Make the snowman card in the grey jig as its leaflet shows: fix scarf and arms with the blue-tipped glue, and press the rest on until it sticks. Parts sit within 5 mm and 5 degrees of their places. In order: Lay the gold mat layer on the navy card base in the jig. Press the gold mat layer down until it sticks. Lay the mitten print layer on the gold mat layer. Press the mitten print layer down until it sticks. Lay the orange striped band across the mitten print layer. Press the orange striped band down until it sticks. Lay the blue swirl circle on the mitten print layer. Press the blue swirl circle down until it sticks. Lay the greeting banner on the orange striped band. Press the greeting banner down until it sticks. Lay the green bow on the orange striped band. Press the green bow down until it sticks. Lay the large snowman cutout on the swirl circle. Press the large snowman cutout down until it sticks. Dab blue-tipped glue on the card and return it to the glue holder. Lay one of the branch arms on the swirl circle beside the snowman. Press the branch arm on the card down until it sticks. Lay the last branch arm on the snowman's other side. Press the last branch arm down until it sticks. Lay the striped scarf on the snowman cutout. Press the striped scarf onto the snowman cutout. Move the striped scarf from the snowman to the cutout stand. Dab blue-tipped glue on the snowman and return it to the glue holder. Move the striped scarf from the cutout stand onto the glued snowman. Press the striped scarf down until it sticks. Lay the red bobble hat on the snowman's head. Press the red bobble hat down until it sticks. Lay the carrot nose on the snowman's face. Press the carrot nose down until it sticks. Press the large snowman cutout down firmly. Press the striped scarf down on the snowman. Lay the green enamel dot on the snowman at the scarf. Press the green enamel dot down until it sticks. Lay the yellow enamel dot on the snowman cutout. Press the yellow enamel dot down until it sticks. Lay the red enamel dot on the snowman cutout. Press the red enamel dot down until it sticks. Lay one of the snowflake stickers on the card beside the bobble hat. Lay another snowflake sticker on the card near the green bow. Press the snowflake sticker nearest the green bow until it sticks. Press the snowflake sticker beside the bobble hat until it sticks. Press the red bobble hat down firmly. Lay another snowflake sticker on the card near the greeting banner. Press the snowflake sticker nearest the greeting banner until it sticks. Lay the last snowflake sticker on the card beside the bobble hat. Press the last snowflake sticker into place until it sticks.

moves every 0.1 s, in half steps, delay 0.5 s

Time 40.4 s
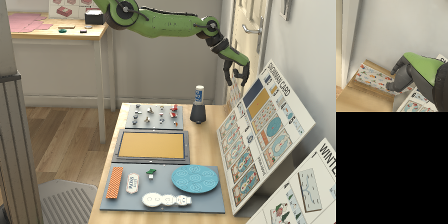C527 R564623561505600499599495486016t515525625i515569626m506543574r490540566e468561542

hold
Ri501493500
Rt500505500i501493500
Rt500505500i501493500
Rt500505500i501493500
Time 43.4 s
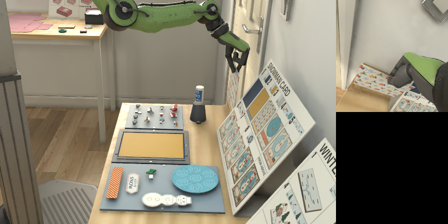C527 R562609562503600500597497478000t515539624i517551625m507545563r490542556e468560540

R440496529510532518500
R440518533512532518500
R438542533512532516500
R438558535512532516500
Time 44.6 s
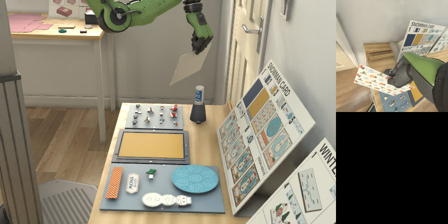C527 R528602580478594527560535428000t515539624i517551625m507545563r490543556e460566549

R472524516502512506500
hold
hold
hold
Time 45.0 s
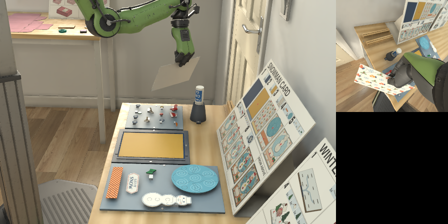C527 R514617588476590538538544419000t515539624i517551625m507545563r490543556e451571554

hold
hold
B493500500
B481500500
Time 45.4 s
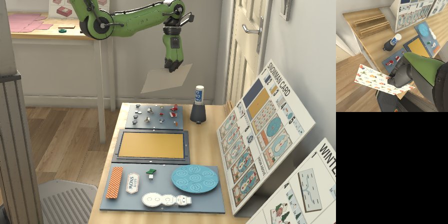C527 R507623591476588541527547416000t515539624i517551625m507545563r490543556e446573556

B467500498
B455500497
B445500497
B438500497
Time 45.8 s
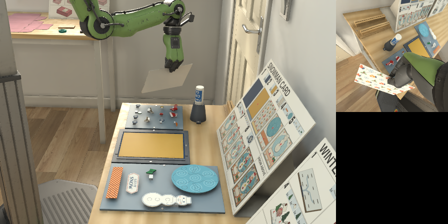C527 R507623591476588541528547416000t515539624i517551625m507545563r490543556e447573556

B434500497
B433501497
B436501498
B443500499
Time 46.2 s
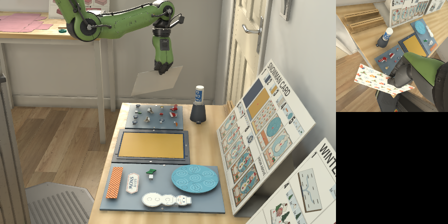C527 R495623584476588541528547416000t515539624i517551625m507545563r490543556e437573550

B452500501
B464500500
B477500499
B491500499
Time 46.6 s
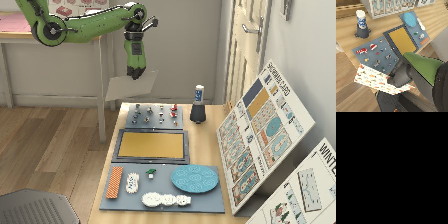C527 R472622568477588542527547416000t515539624i517551625m507545563r490543556e414573535

B504500492
B516500479
R504502502 B527499463
B536499449
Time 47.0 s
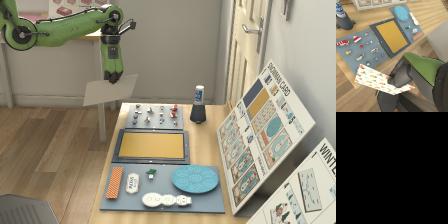C527 R456622559477588542527547416000t515539624i517551625m507545563r490543556e396573525

R502502498 B543498438
B548497430
R500502498500502500500 B552497424
B553497424
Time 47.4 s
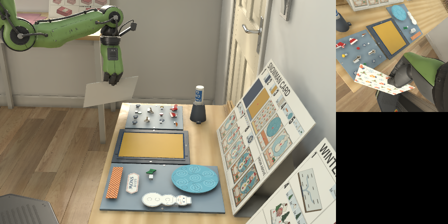C527 R458622555479588543524547415000t515539624i517551625m507545563r490543556e396573523

B551497425
B547497430
B541498439
R497498499 B534498451
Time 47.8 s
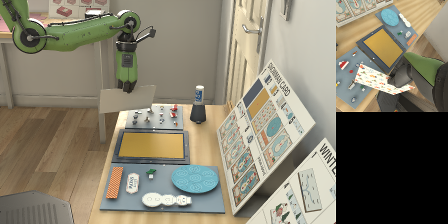C527 R474622538487588546507547412000t515539624i517551625m507545563r490543556e405573519

B524499465
R498498501 B513499482
hold
R497496502500498500500
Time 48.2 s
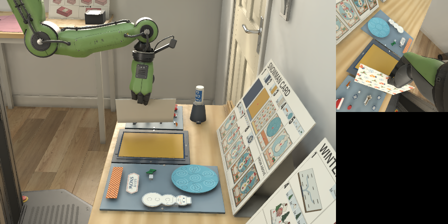C527 R488623517497588547488547412000t515539624i517551625m507545563r490543556e417573512

hold
hold
hold
B500500500
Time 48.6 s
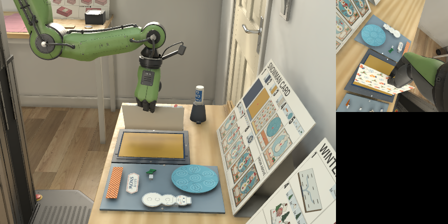C527 R493623507501588548481547414000t515539624i517551625m507545563r490543556e422573508

hold
hold
hold
R501516509502500499500
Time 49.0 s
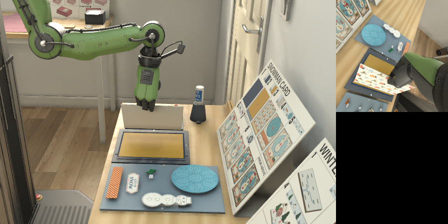C527 R492622508500588548482547414000t515539624i517551625m507545563r490543556e422573508

R500530516504498500500
R499532514
R500522507502500499500
R499512503
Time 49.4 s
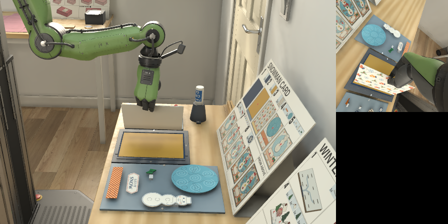C527 R492622508500588548482547414000t515539624i517551625m507545563r490543556e422573508

R500504500
hold
R500500500
hold
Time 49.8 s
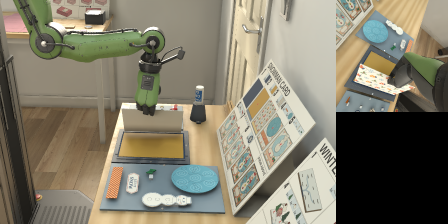C527 R492628510500587549483549414000t515539624i517551625m507545563r490543556e422573509

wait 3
Rt501504499i500496499
R500498504t500499500i500499500
Rt500498500i500501500
R501498506t500497500i500503500
R500498504t500497500i499508501
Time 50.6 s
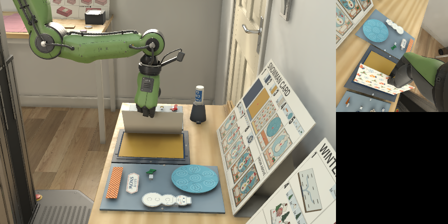C527 R492629510500587549482549414000t515539624i517551625m507545563r490543556e422573509

R500498504500500500500t500493500i499512500m500499503r500499502
R499498505t500491500i498518500m500499506r500499505
R499496505t500494500i498521497r500498508
R500496504500500500500i498517497m500498505
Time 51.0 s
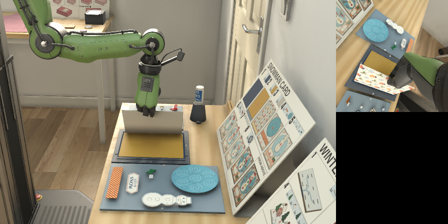C527 R492628511500587550482549415000t515536624i517550625m507545563r490543556e422573510

R500498504m500499504r500499505
R501498506i499503499m500500505
R500498504500500500500i500499500
Ri500496501
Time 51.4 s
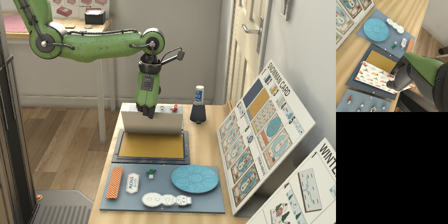C527 R492628512500586550482550415010t515528624i516564625m507544567r490541559e422573510

R501500502500500500500i500494502
Ri500494502
Ri501493501
Ri501494500
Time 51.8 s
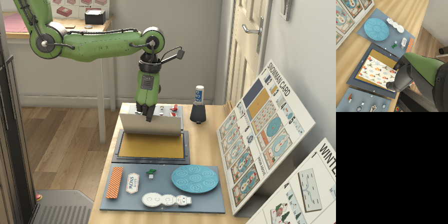C527 R492627513500586551482550415018t515527624i514577623m507543573r490540565e422574511

Ri501495500
Ri500496500
hold
hold
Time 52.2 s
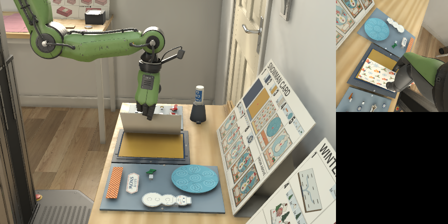C527 R492627513500586551482550415015t515527624i514571625m507544574r490540566e422573511

hold
R504496502i500501500
R506492506502500499500
R506488515
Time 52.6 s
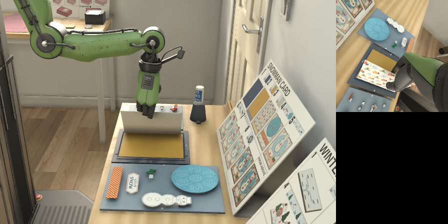C527 R492627513501586551482550415012t515527624i515565625m507544574r490540566e422573511

R503486524504500500500
R500488528504500500500
R499494526504500500500
R500500519i500501500
R501506513503500501500
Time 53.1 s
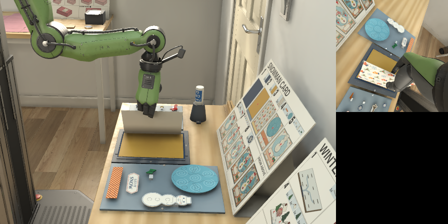C527 R493627513501586551483550415012t515527624i515565625m507544574r490540566e422573511

hold
hold
hold
hold
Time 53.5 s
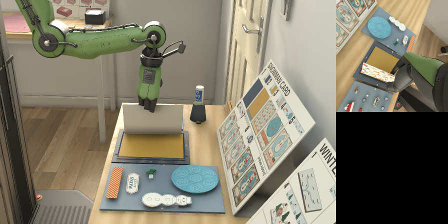C527 R493624518501584554483553417012t515527624i515565625m507544574r490540566e422573514

hold
hold
hold
R498502492498506492500
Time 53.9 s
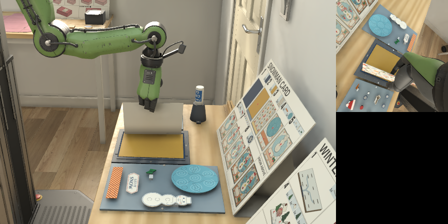C527 R493625520501584554483554417012t515527624i515566625m507544574r490540566e423573515

R495502484496510486500
R494504478494512482500
R495504475495512480500
R495508473495512480500
R496510470495512480500
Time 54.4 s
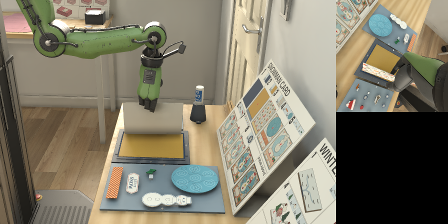C527 R494625520501584554483554418013t515527624i515566625m507544574r490540566e423573515

R496514465493512481500
R494518462494512482500
R494526459494512482500
R496534458494512482500
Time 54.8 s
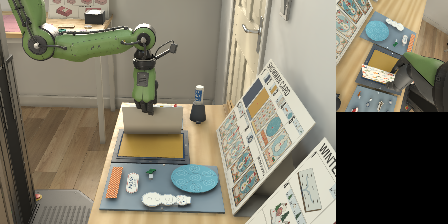C527 R493626515517584551483553417013t515527624i515566625m507544574r490540566e416575512

R496544458495510484500
R495550461496508486500
R497554464497506490500
R497556472499504494500
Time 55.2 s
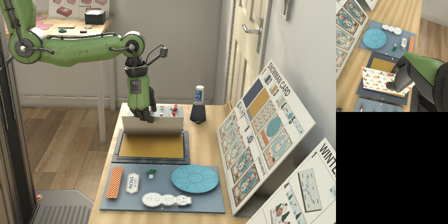C527 R493629508532583545482552417013t515527624i515566625m507544574r490540566e408577508

R499548479
R499538487
R500528488499502498500
R497522488
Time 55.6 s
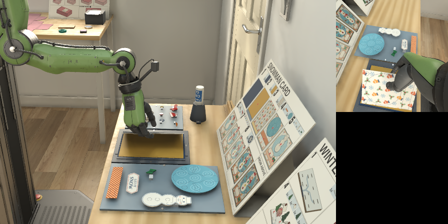C527 R492638499544580541483552416013t515527624i515566625m507544574r490540566e402577504

R497512488498502497500
R500504488498502497500
R500500488500502496500
R499500491500502496500
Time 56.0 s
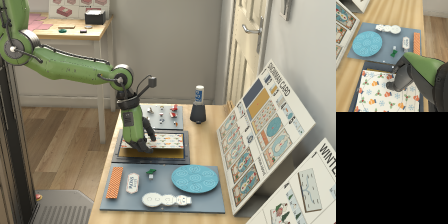C527 R492648496546580540483552416013t515527624i515566625m507544574r490540566e403576503

R499500494
hold
hold
hold
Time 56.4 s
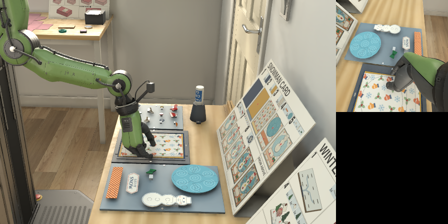C527 R492650493548579539483552416013t515527624i515566625m507544574r490540566e403576502

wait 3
R500496516502500499500
R500494531504498500500
R499494538506498499500
R499494538505498497500
R500494539505498497500
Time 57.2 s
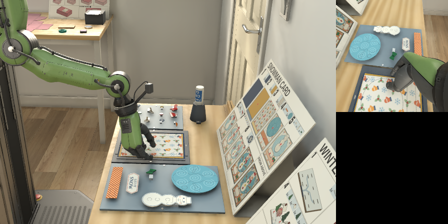C527 R492650492550578538483552416013t515527624i515566625m507544574r490540566e402576501

R501498537506498499500
R500508523
R500516512502498499500
R500518504
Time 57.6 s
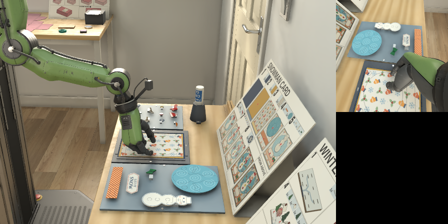C527 R492649498550577541484554418013t515527624i515566625m507544574r490540566e402577503

R500514500
R498512501
Ri499506502
Ri498508502
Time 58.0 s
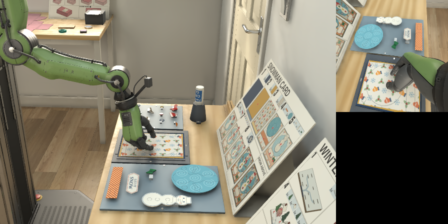C527 R492649504550575544485557419013t515527624i515566625m507544574r490540566e401577507

R499506503i498509502
Ri498510502
Ri498511502
Ri498512503
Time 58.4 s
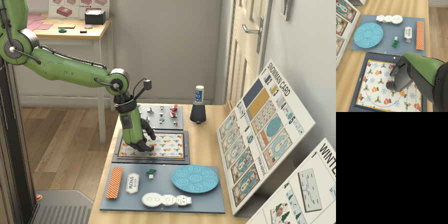C527 R492651504551574544487557419010t515527624i516561624m507544574r490540566e401577507

Ri497513503
Ri497514503
Ri497515502
Ri498516502
hold
R498508501i497517502
R498492501i497518502
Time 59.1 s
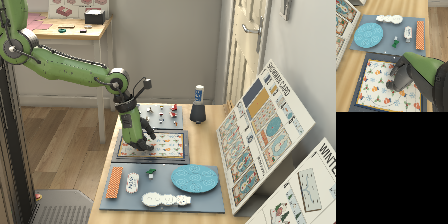C527 R492651504551574544487557419010t515527624i515562625m507544574r490540566e401577507

R498472501i497518502
R499452498498502501500i498515501
R500440500i500504500
R498442501i501490499
R499454503i502487499
R501474502
R501490502500500500500i501495499
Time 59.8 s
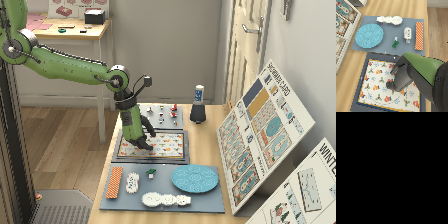C527 R492648504550574544486557419017t515527624i514575627m507544574r490540566e400577507

hold
R500500500
R500502500
R500512500e500510500
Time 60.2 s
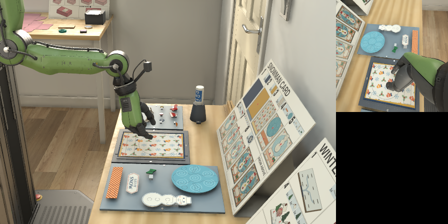C527 R492637504551575543486556419015t515527624i514572626m507544574r490540566e398577505

R500526500e500526500
R500540500e500540500
R500546500e500544500
R500542500e500544500
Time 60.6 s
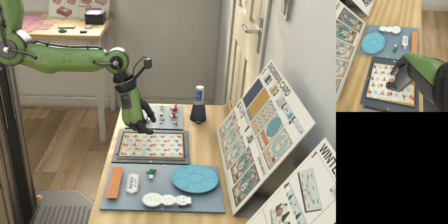C527 R492636504551575543485556419013t515527624i515567625m507544574r490540566e397577505

R501526502e500532500
hold
R500500500
hold
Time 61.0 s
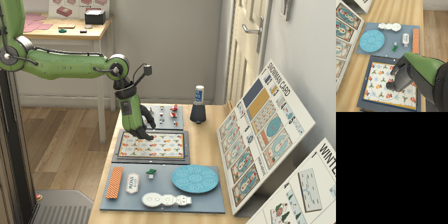C527 R492642504551575543485556419013t515527624i515567625m507544574r490540566e397582505

hold
hold
Rt500499500i500501501m500500501
Rt500492501i500510502m499501507
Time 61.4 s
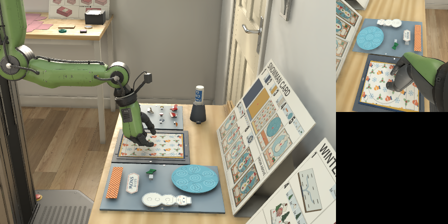C527 R492646504551575543486556419013t515527624i515567625m507544574r490540566e397588505

Rt500478502i502523502m498509530
Rt500468500i505531499m497533547
Rt501471498i505525498m500553541
Rt500481496i504517497m502550520
Ri503513497m502532504
Rt500496499i504513496m501518499
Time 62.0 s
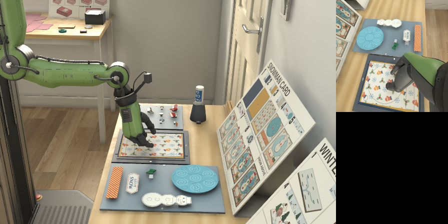C527 R492646504551575543486556419021t515523625i515573627m506544579r490540566e397588505

Ri504510497m500518499
Rt500506501i502501499m500502499
R486506480494494501500t500516502i500488502m500491500
R473502458485486502500t500515501i499482502m500489499
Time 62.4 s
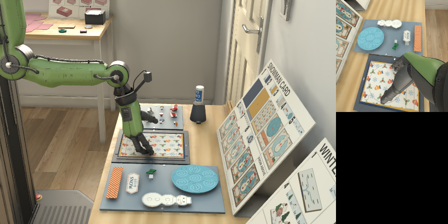C527 R492645504551575543486556418090t515490624i521599626m506591626r490540566e397588505

R460494437479480503500t500512500i499485501m500488500
R454486427476476503500t500510500i500488500m500488500
R451486425472472503500t500512500i500488500m500495500
R452488424473470505500t500512500i500488500m500495500
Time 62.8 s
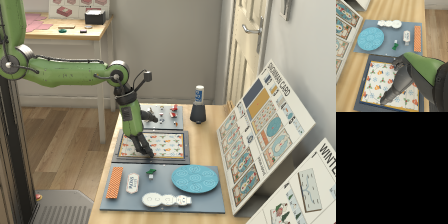C527 R492645504551575542486556418092t515492624i525606624m506592626r490540566e398588505

R455488424473472505500t500510500i500488500m500497500
R456488426473472505500t500503499i500498500m500495499
R455490429474470506500t500499500i500499500m500498500
R456492431475470508500t500502500i500498500m500498500
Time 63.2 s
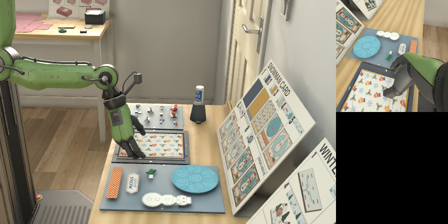C527 R484644490543582537498542409058t515508625i524586625m506576626r490540566e391586496

R458498430475470508500t501515497i499490498m500494498r500500498
R458504430477470509500t500501500i500499500m500500499r500500501
R458508430478470511500t500499500i500500501m500503500r500500501
R459508431478468511500i500503501
